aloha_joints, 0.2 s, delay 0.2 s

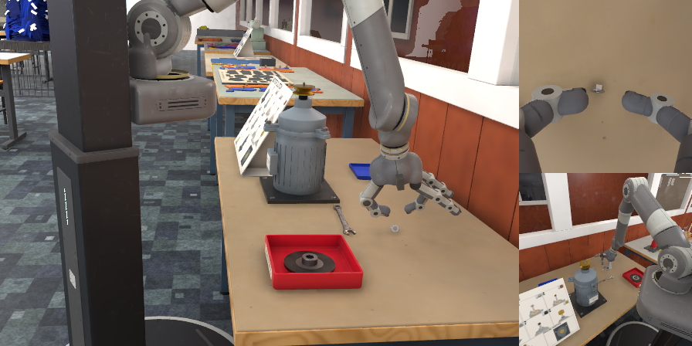R joints 39 52 -9 108 64 33 -81, 508 -332 50, 37 13 -92, 74 -64 21, 32, tips 0 -29 158, 30 124 157, 0 26 160, -30 124 157. Torso joints 763. Base. Camera -400 -1036 488, 55 78 -31, 82 -57 4
[0.686, 0.908, -0.152, 1.878, 1.110, 0.579, -1.414, 0.21, 0.000, -0.029, 0.158, 0.030, 0.124, 0.157, 0.000, 0.026, 0.160, -0.030, 0.124, 0.157, 0.763, 0.000, 0.000, 0.000]

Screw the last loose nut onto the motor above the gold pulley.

[0.322, 0.917, -0.396, 1.890, 1.008, 0.419, -0.984, 0.21, 0.000, -0.029, 0.158, 0.030, 0.125, 0.157, 0.000, 0.027, 0.160, -0.030, 0.124, 0.157, 0.763, 0.000, 0.000, 0.000]
